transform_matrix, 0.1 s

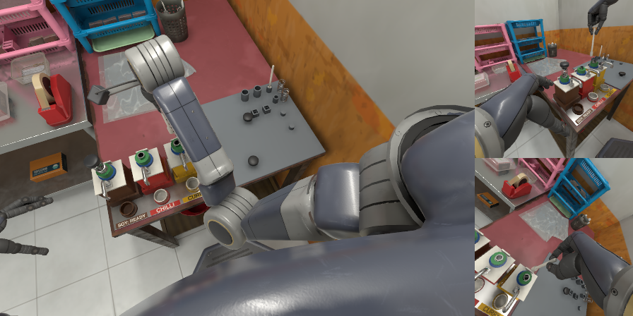R 508 24 300, 0 0 -100, 99 16 0, 0, tips 16 36 124, 16 54 125, 6 46 63, -10 43 56, -22 42 51. L 349 374 192, 4 -61 -79, -92 28 -26, 96, tips 15 12 123, 21 -106 124, 4 -106 125, -13 -107 122, -28 -104 102. Base. Head -22 64. Camera 90 -21 764, 40 -16 -90, -37 -93 0
right matrix: -0.163 0.987 -0.004 0.508 0.987 0.163 0.003 0.024 0.004 -0.003 -1.000 0.300; gripper: 0.000; thumb: 0.016 0.036 0.124; index: 0.016 0.054 0.125; middle: 0.006 0.046 0.063; ring: -0.010 0.043 0.056; little: -0.022 0.042 0.051
left matrix: -0.384 -0.923 0.037 0.349 -0.739 0.284 -0.610 0.374 0.553 -0.261 -0.791 0.192; gripper: 0.096; thumb: 0.015 0.012 0.123; index: 0.021 -0.106 0.124; middle: 0.004 -0.106 0.125; ring: -0.013 -0.107 0.122; little: -0.028 -0.104 0.102
base: 0.000 0.000 0.000
head: -0.377 1.118

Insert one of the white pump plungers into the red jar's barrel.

right matrix: -0.214 0.977 -0.013 0.495 0.977 0.214 0.005 0.074 0.008 -0.011 -1.000 0.307; thumb: 0.017 0.046 0.120; index: 0.019 0.043 0.121; middle: 0.006 0.045 0.062; ring: -0.010 0.042 0.056; little: -0.021 0.042 0.051
left matrix: -0.384 -0.923 0.037 0.349 -0.740 0.284 -0.610 0.374 0.552 -0.261 -0.791 0.192
